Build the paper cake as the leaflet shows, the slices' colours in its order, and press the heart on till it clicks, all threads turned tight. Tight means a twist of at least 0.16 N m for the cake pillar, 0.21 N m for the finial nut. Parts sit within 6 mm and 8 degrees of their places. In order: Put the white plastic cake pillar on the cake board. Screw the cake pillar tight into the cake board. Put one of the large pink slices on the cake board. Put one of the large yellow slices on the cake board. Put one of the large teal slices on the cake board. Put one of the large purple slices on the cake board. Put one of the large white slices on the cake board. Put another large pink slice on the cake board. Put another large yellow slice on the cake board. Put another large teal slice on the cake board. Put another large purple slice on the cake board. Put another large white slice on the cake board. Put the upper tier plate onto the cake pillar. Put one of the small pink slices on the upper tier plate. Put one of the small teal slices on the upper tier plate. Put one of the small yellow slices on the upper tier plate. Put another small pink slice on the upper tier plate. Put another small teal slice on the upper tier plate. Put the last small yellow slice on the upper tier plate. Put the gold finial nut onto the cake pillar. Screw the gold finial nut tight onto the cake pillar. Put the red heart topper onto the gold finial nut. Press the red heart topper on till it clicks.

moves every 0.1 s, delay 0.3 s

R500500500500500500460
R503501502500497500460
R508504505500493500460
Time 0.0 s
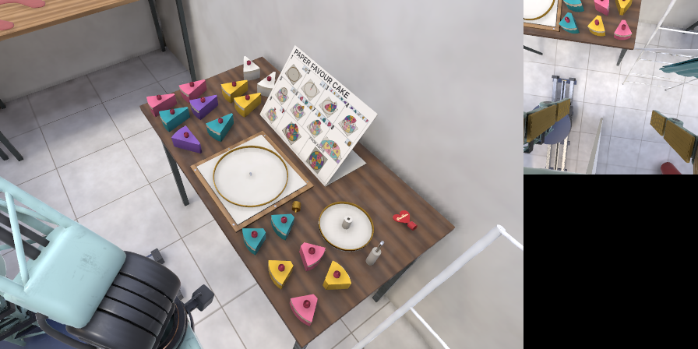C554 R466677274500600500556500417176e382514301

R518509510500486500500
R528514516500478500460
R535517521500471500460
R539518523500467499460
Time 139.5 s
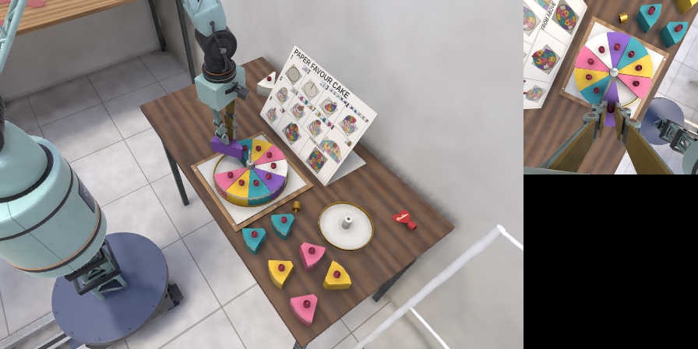C554 R473705439500600500438500422018e439509424

R506522497
R505518497
R504515498
R502512500
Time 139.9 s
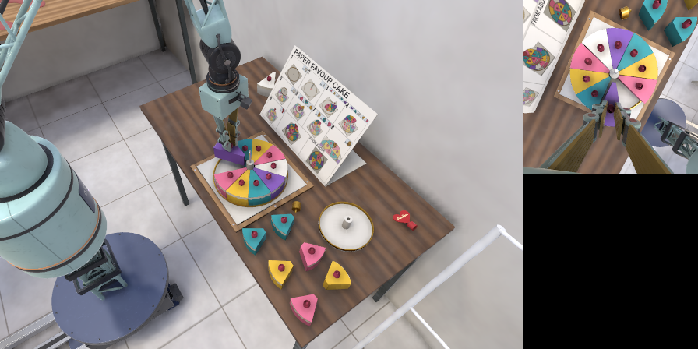C554 R475714438500600500438500422018e447517426

R500510500
R499506500
R499503500500500500511
R500502501
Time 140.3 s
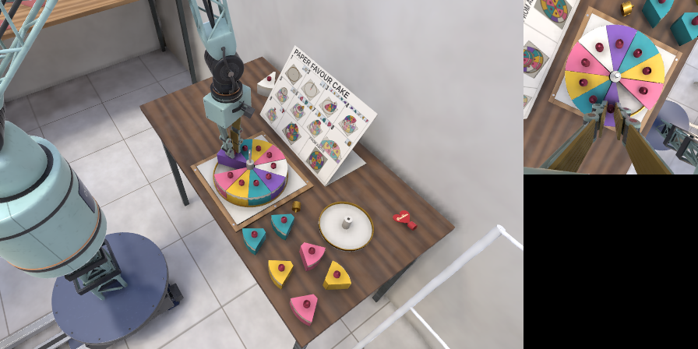C554 R477721437500600500438500422018e452522427

hold
R500500500
hold
hold
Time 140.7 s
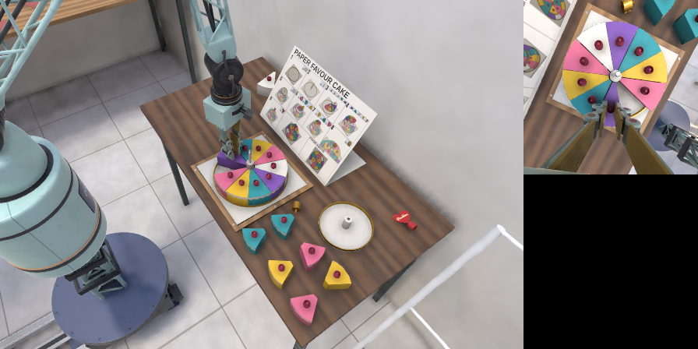C554 R476722438500600500438500422018e452522428

hold
hold
R500492501
R500483503500498500500
R500474513500494500500
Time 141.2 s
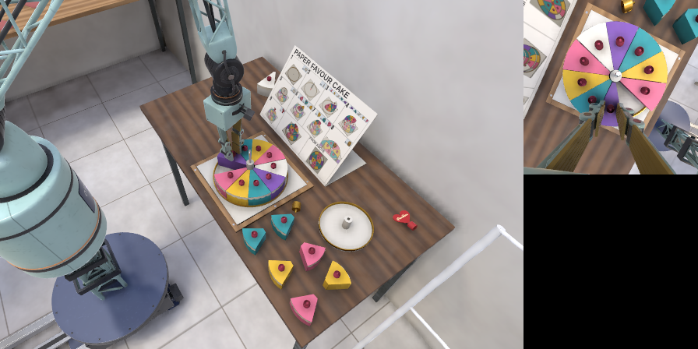C554 R476722438500600500438500422029e452522428

R501473525500488500509
R501482542500481500500
R502492554500475500500
R503501563500472500500
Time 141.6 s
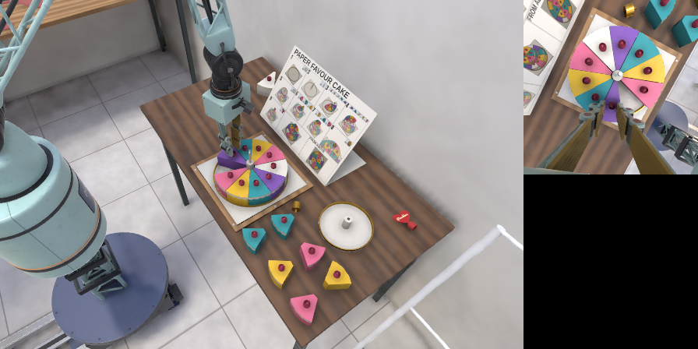C554 R477714441500600500442500418029e444515428

R502503565500470501500
R504504566501469501500
R507504566502469500500
R511504564502470500500
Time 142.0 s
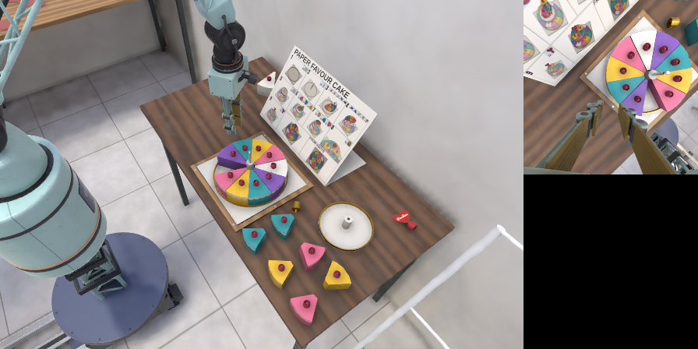C554 R477711464500600499476499403038e439518444

R515504564502469500500
R521505562503469500500
R525505559503470500500
R530505558503470500500
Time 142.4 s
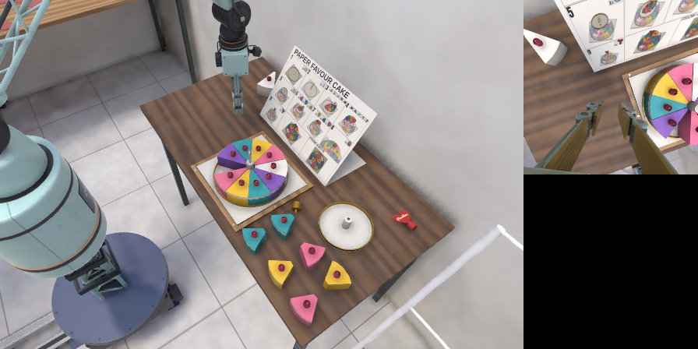C554 R481712492500600498521498402038e436526459

R533505558503470499500
R536504556503470499500
R535504553503471499500
R530505546503475499500
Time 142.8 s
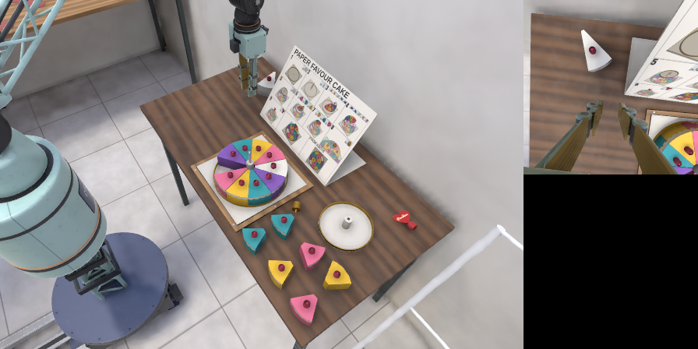C554 R492714517499600498562499422038e439538471

R524505537503480498500
R517503525503487498500
R511501515502492498500
R506501507
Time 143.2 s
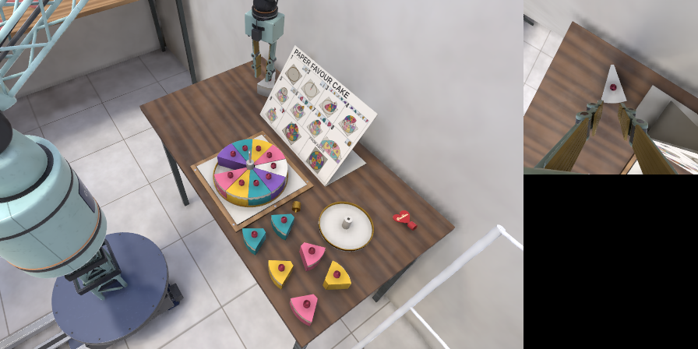C554 R505715537498600498588501452038e444552479

hold
R500501500502500499500
hold
hold
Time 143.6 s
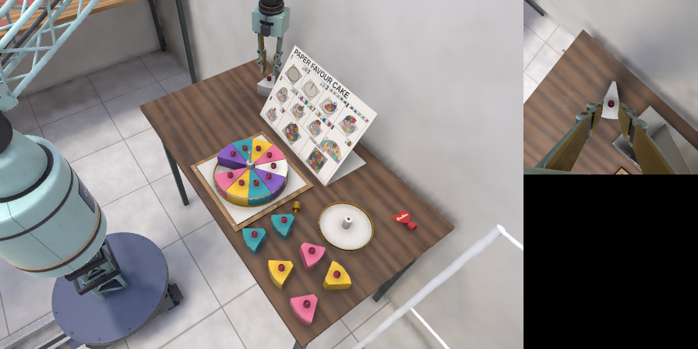C554 R509716543499600499592500461038e444555481

R501506500
R501513500
R500519500
R500520500
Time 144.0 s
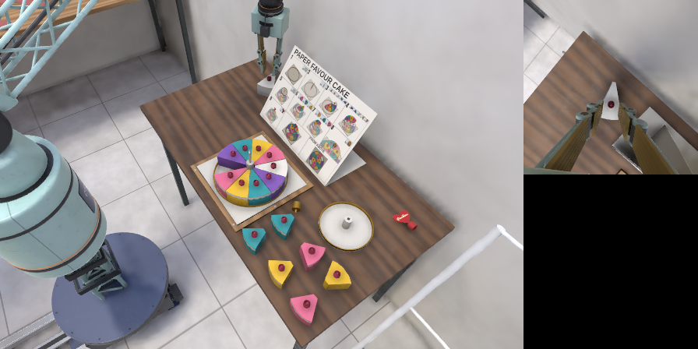C554 R509716543500600500592500461038e444555481

R500515500
R500509500
hold
hold
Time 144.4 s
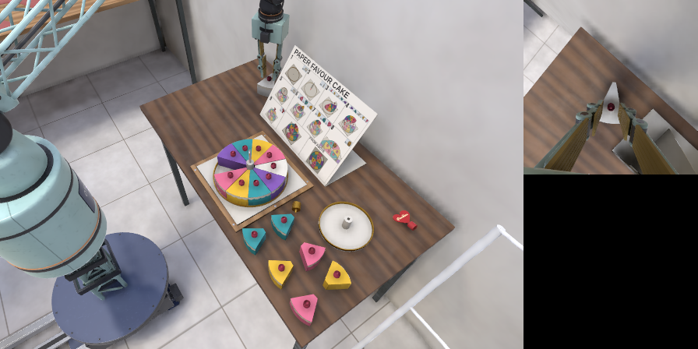C554 R509724543500600500592500461038e446560482

hold
R500500500500500500477
hold
hold
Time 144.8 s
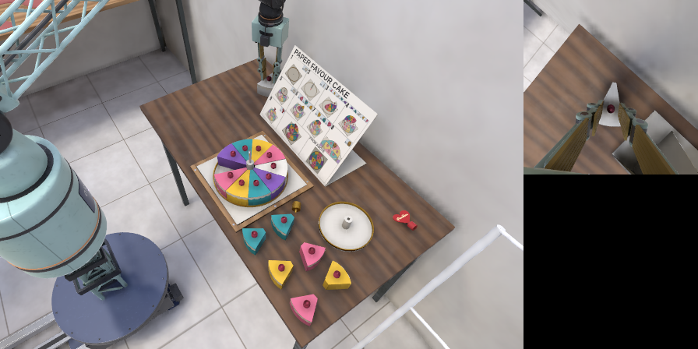C554 R509725543500600500592500461038e446560482

hold
hold
R500500500500500500494
hold
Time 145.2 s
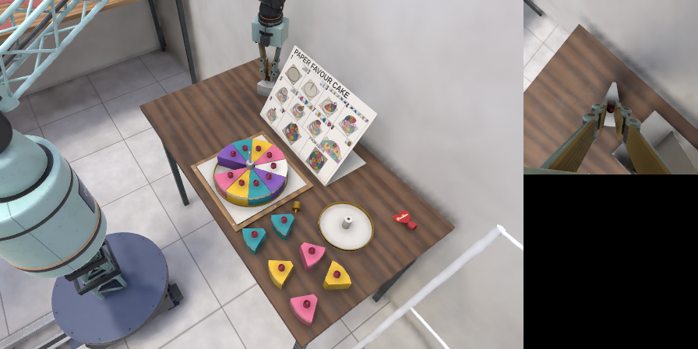C554 R509725543500600500592500461018e446561483

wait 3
R499494498500501500500
R497486496500502500500
R492477488500504500500
R487473479499507500500
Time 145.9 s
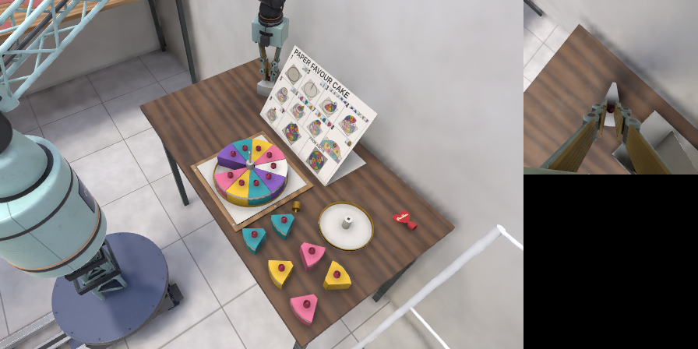C554 R509725543500600500592500461018e446560482

R478477466499511500500
R473483457499513501500
R469489450499515502500
R467491448498517502500
